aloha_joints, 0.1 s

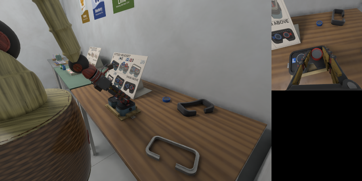R joints -37 -32 88 108 -130 30 -20, 409 158 93, 66 3 -75, 6 -100 1, 46. Torso joints 258. Camera 236 -450 407, 35 85 -41, 91 -40 -6
[-0.652, -0.554, 1.539, 1.880, -2.268, 0.515, -0.341, 0.35, 0.258]

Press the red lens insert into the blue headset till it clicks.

[-0.651, -0.532, 1.566, 1.846, -2.275, 0.520, -0.335, 0.27, 0.258]
